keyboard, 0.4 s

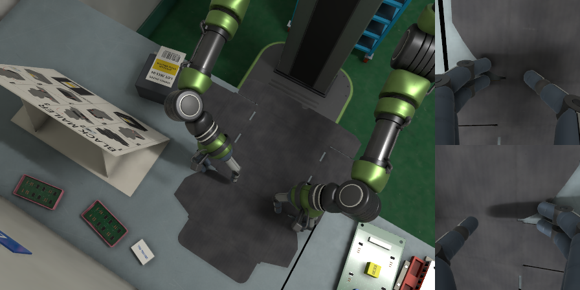R 16 982 257, 11 94 -31, -85 25 47, 72, tips 0 -45 146, 12 44 147, -12 44 146. L 196 989 141, -21 96 -17, -83 -8 55, 40, tips 0 29 145, 12 -28 147, -12 -29 147. Base. Camera 1812, 1 95 32, 100 -1 0

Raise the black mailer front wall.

R> d7 w35 q1 L> d8 r1 w36 x1 middle 0 1 0
